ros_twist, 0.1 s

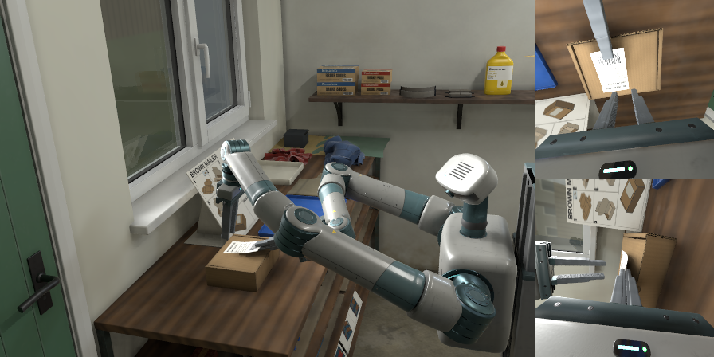R 654 20 83, 96 0 -27, -27 0 -96, 0. L 746 44 131, 18 0 -98, 0 100 1, 32. Base. Camera 144 1352 821, 31 -88 -34, -95 -31 -6

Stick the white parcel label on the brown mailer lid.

right_twist: {linear: {x: 0.000, y: 0.000, z: 0.000}, angular: {x: 0.00, y: 0.00, z: 0.00}}
right_gripper: {position: 0.000}
left_twist: {linear: {x: -0.005, y: -0.039, z: -0.124}, angular: {x: 0.00, y: 0.00, z: 0.00}}
left_gripper: {position: 0.032}
cmd_vel: {linear: {x: 0.000, y: 0.000}, angular: {z: 0.00}}
